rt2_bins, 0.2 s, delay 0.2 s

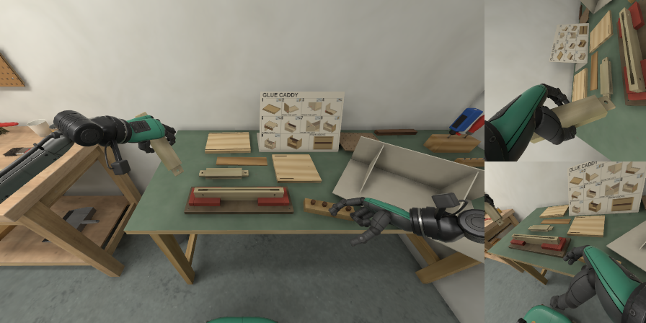R 333 -272 132, -15 74 -66, 99 9 -13, 78, tips 15 0 124, 23 94 125, 6 93 125, -10 41 66, -22 39 60. L 547 262 238, 52 18 -84, -58 79 -20, 45, tips 14 -17 124, 23 -77 126, 6 -76 125, -10 -43 55, -22 -42 51. Base. Head 0 39. Camera 103 0 558, 75 0 -66, 0 -100 0

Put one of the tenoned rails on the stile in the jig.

0 128 128 128 128 128 128 47 128 128 128 128 128 128 128 128 128 128 128 128 128 128 128 121 113 125 141 115 106 175 128 128 128 128 128 128 128 128 128 128 128 128 128 128 128 128 128 128 128 128
